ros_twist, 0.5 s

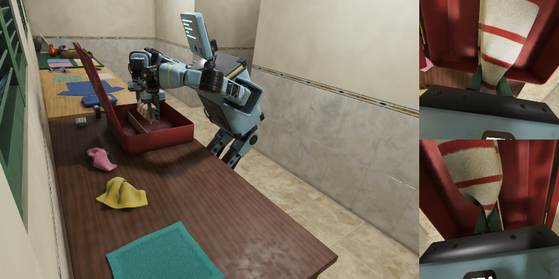R 527 -104 179, -1 0 -100, 100 1 -1, 6. L 525 114 179, -2 1 -100, -100 0 2, 27. Base. Camera 943 1251 654, -50 -74 -45, -84 53 6

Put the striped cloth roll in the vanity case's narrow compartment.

right_twist: {linear: {x: 0.000, y: 0.000, z: 0.000}, angular: {x: 0.00, y: 0.00, z: 0.00}}
right_gripper: {position: 0.004}
left_twist: {linear: {x: 0.000, y: 0.000, z: 0.000}, angular: {x: 0.00, y: 0.00, z: 0.00}}
left_gripper: {position: 0.021}
cmd_vel: {linear: {x: 0.002, y: -0.044}, angular: {z: 0.000}}
